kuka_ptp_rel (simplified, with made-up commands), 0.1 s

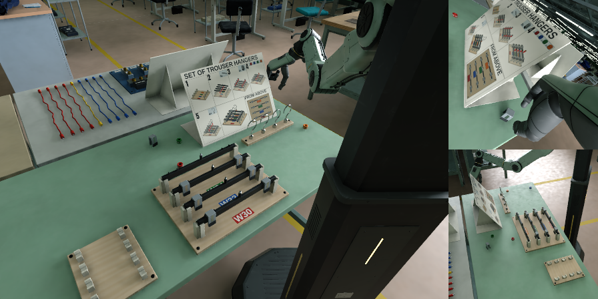R joints 5 43 59 37 -95 -77, 731 73 96, 0 0 -100, 20 98 0, 21, tips 19 28 148, 20 84 150, 8 53 89, -14 48 80. Torso joints 667. Base. Camera -513 367 709, 77 -3 -63, -3 -100 2

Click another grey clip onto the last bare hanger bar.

PTP_REL {A1 -0.39, A2 -1.08, A3 0.44, A4 -0.08, A5 0.74, A6 -0.07}
GRIP(18.0)
SET_thumb({thumb_x -0.7, thumb_y 3.1, thumb_z 0.0})
SET_index({index_x 1.0, index_y -3.0, index_z 0.0})
